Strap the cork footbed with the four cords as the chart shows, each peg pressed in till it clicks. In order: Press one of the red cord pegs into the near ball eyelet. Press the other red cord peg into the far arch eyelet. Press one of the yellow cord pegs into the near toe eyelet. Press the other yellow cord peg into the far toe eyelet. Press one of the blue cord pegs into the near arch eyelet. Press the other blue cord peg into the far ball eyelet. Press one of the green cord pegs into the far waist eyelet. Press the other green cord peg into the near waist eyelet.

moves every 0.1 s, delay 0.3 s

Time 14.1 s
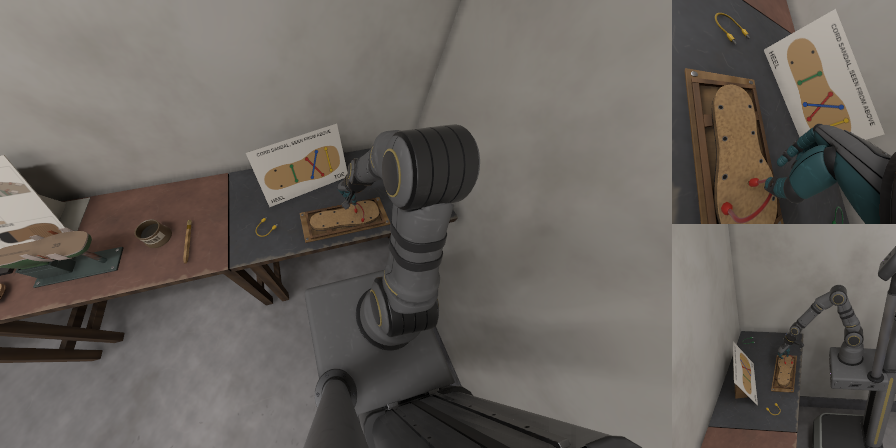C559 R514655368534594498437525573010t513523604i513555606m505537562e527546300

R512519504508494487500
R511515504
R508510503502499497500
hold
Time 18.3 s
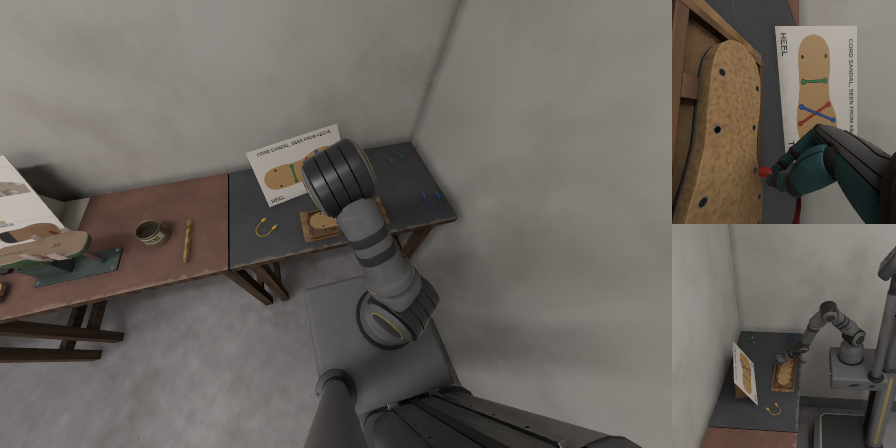C559 R512667375541582539431500573000t513529605i515542605m506537558e504557305

R501507499
R501509500
R502510500
R502511500
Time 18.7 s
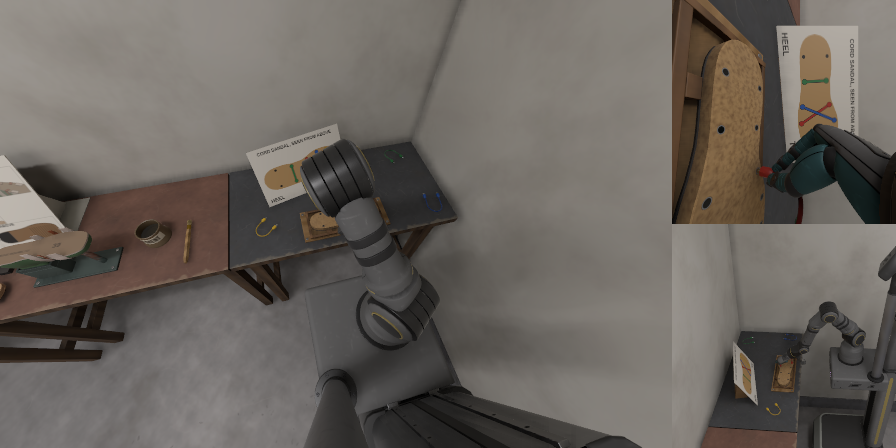C559 R512668375541582539431500573000t513529605i515542605m506537558e503558306

hold
hold
hold
R501502500500499500500
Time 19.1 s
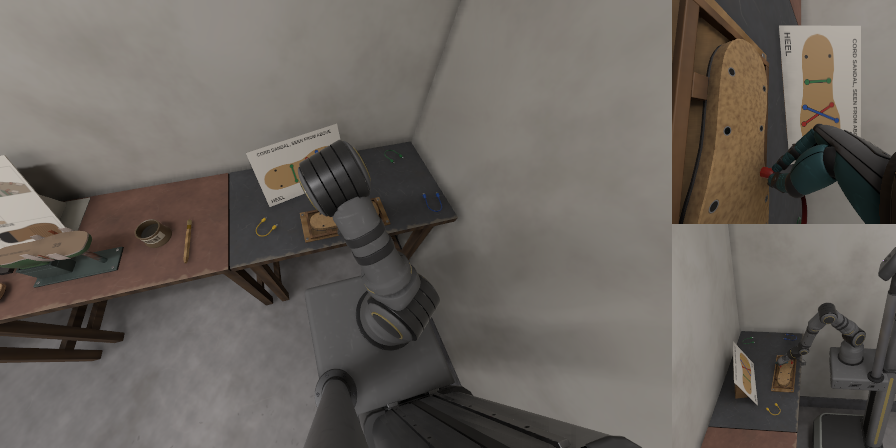C559 R512670375541582539431500573000t512529605i515542605m506537558e502559307

R501499501t502505499i500498499m500500501
R501498501t502499500i499507500m500500503
R500496500t501495500i498512500m500500504
R495487496t501495500i498514500
R487479491501500499500t501495500i499510500
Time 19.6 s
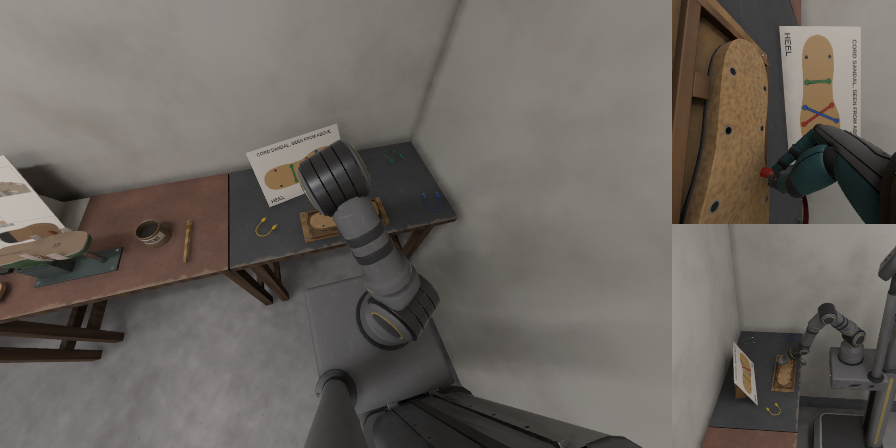C559 R512669375541582540431499572000t511529605i514542605m506537558e502559307

R471479484502498498500t501498500i500504500
R455486478503496497500
R444494476503494496500
R440500476503494496500
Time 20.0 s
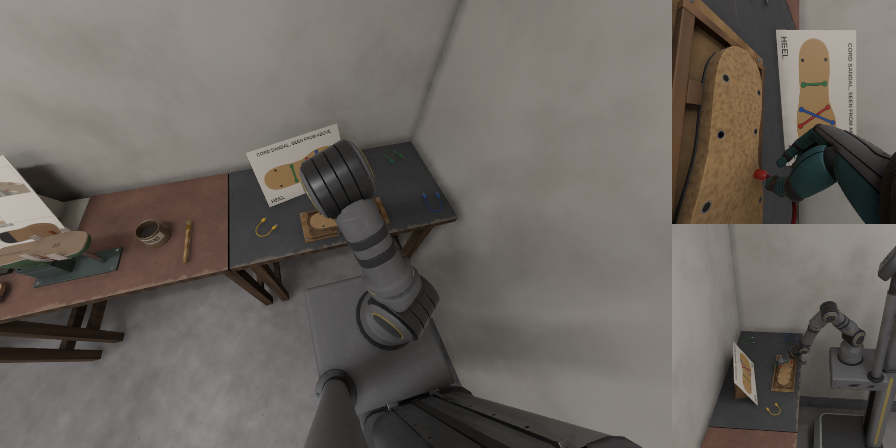C559 R510666373541582540431499572009t512524605i513555605m506537562e503556303

R438504476504494496500
R438506477504494497500
R438507477504494496500
R439506477504494497500e470528454
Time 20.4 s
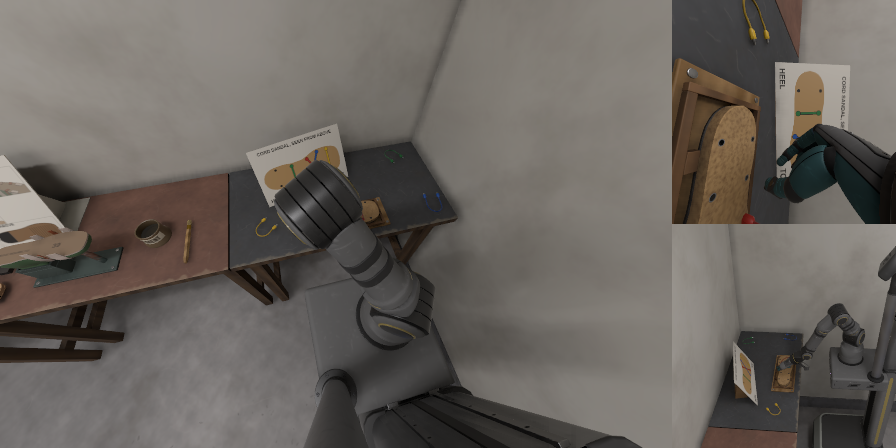C559 R493662366542579546427500568010t513523605i513555605m506537562e496555291

R439506477504494497500e472533450
R438506478504494497500e476537451
R438508478505494497500e481537459
R439511479505494497500e486531475
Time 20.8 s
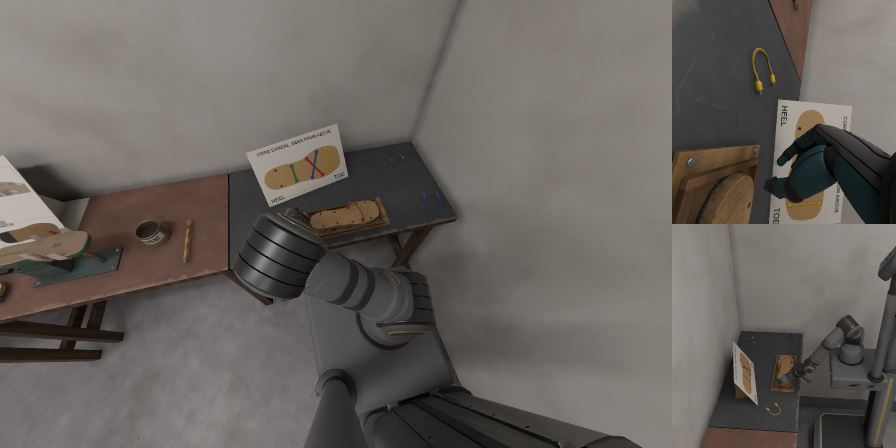C559 R471664357542574552422500562010t513523605i513555605m506537562e485563276

R448516482504494498500e488525492
R459519488503495498500e489522502
R476515494e492516503
R489508498
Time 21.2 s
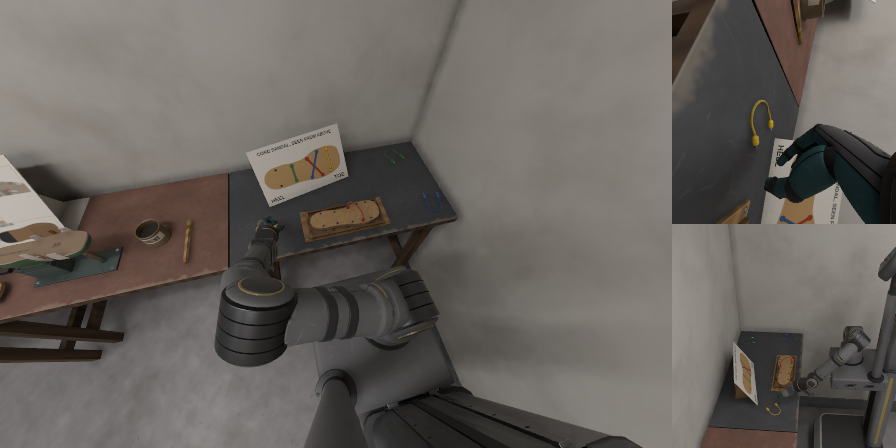C559 R449667350541569560417500556010t513523605i513555605m506537562e478575262

hold
hold
hold
hold
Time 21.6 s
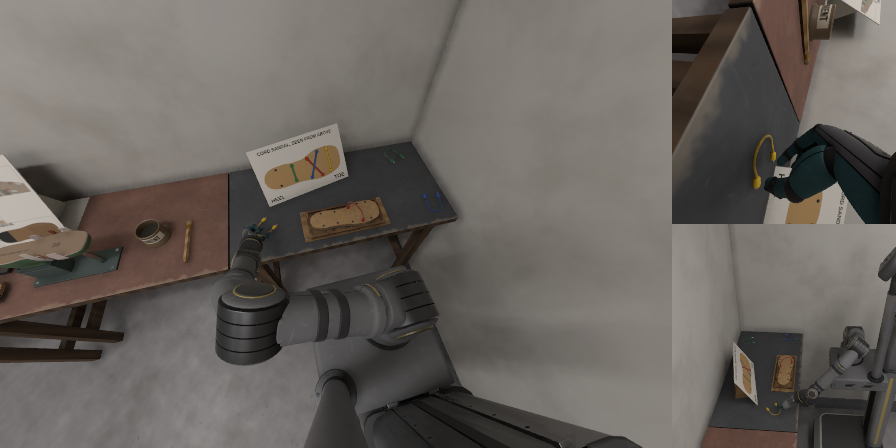C559 R438672346540567563415500553010t513523605i513555605m506537562e475581262

hold
R501499501
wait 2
R505506508500502500500
R509513514500504500500
R511517518500506500500
R510516517499505500500
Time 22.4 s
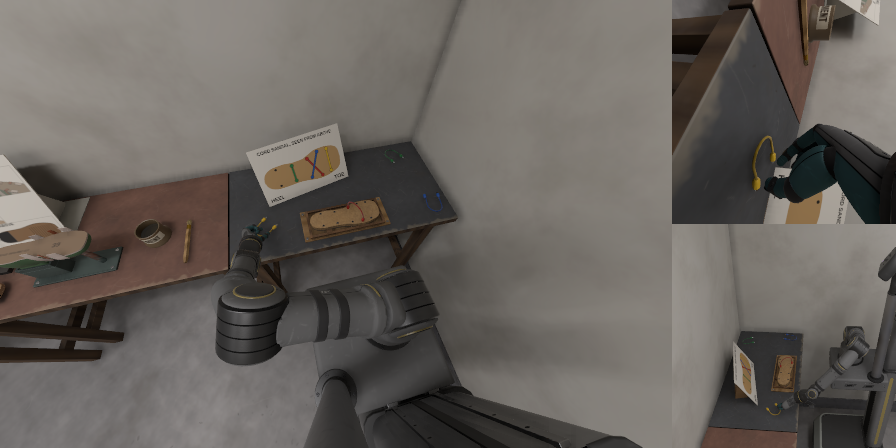C559 R438672346539567563415500553010t513523605i513555605m506537562e475581262

R508513513
R506510509500501500500
R504506506
hold
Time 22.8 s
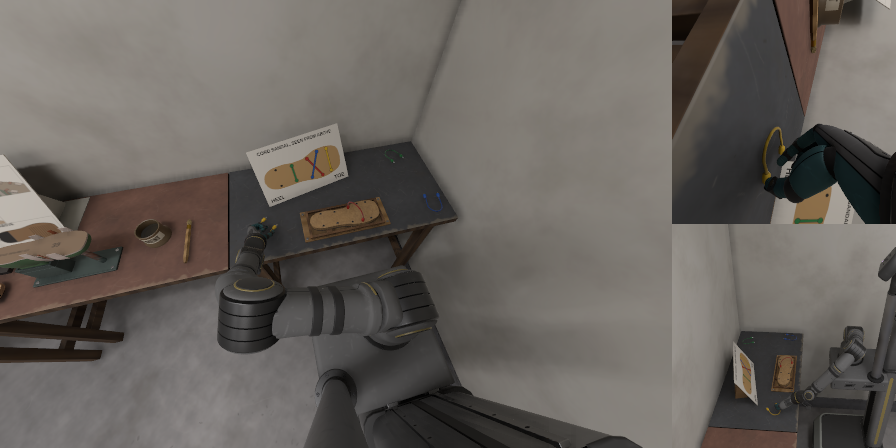C559 R441677351543567561418500558010t513523605i513555605m506537562e473585266

hold
hold
hold
hold
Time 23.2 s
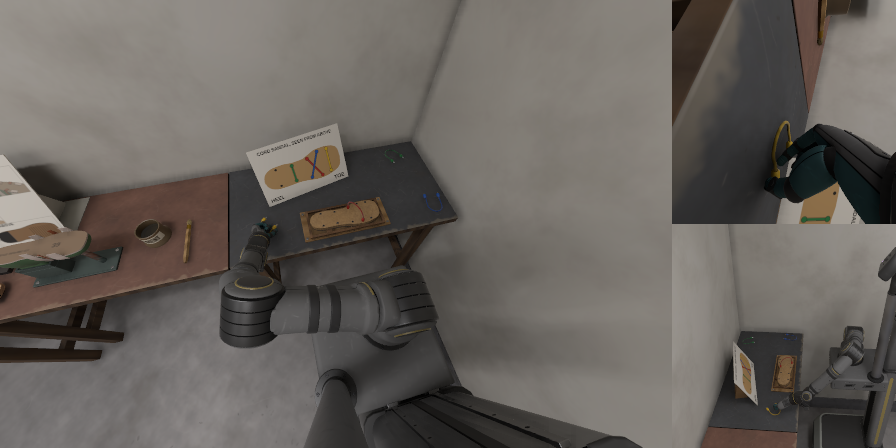C559 R442680354544566561419500558010t513523605i513555605m506537562e472588267

hold
Rt500501500
R500500500
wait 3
R501501501t500506500i500495500
R501502501
Ri500495500
Rt501506500i501494500
Rt501505500i501493500
Rt500506500i501492500
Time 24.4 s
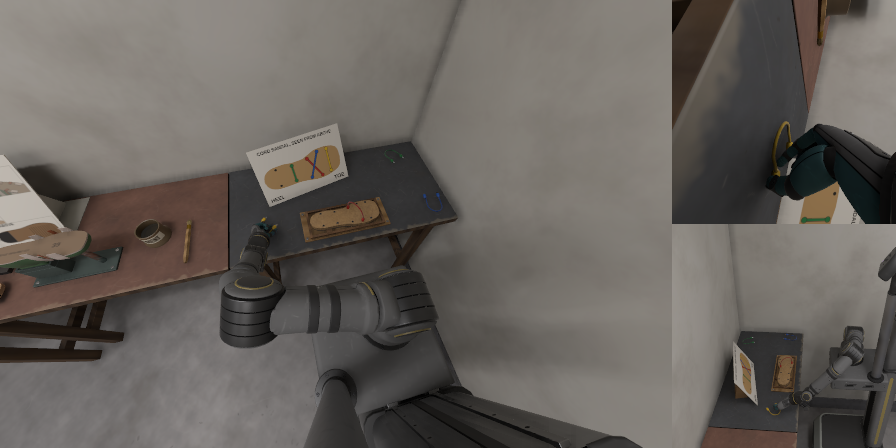C559 R442680354544566561419500558006t512527605i513554606m506537562e471588267

Rt500504499i501493498
Rt501508497i502488496m500500498
Rt501510497i502487496m500500497
hold
